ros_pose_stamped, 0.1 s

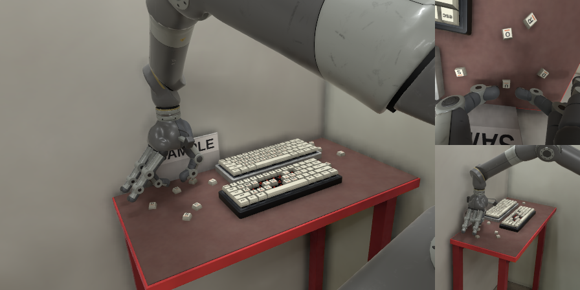R 742 -43 29, 0 5 -100, 9 100 5, 28, tips 0 -27 158, 30 125 157, 0 25 160, -30 122 159. Camera 44 319 443, 75 -55 -38, -61 -79 -8
pose: {position: {x: 0.7419, y: -0.0426, z: 0.0287}, orientation: {x: -0.043, y: -0.999, z: -0.023, w: 0.000}}
gripper: {position: 0.0283}
thumb: {thumb_x: 0.0000, thumb_y: -0.0271, thumb_z: 0.1578}
index: {index_x: 0.0303, index_y: 0.1248, index_z: 0.1567}
middle: {middle_x: 0.0000, middle_y: 0.0246, middle_z: 0.1597}
ring: {ring_x: -0.0303, ring_y: 0.1222, ring_z: 0.1593}

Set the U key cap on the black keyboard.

pose: {position: {x: 0.7420, y: -0.0426, z: 0.0205}, orientation: {x: -0.043, y: -0.999, z: -0.024, w: 0.000}}
gripper: {position: 0.0233}
thumb: {thumb_x: 0.0000, thumb_y: -0.0231, thumb_z: 0.1578}
index: {index_x: 0.0303, index_y: 0.1249, index_z: 0.1570}
middle: {middle_x: 0.0000, middle_y: 0.0206, middle_z: 0.1597}
ring: {ring_x: -0.0303, ring_y: 0.1242, ring_z: 0.1573}
